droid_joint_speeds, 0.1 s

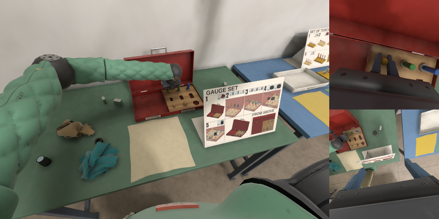R joints 164 67 -139 92 -66 111 -163, 625 -636 649, 0 0 -100, 0 -100 0, 110. L joints 85 4 -106 83 60 -71 89, 820 -227 55, 42 0 -91, 0 -100 0, 15. Torso joints 758. Base. Head -14 49. Camera 139 -27 663, 63 -16 -76, -25 -97 0

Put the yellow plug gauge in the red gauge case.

[0.00, 0.00, 0.00, 0.00, 0.00, 0.00, 0.00, 0.00, -0.02, 0.00, -0.01, -0.01, -0.02, 0.01, 0.00, 0.91, 0.000, 0.000, 0.000, 0.00, 0.00, 0.00]
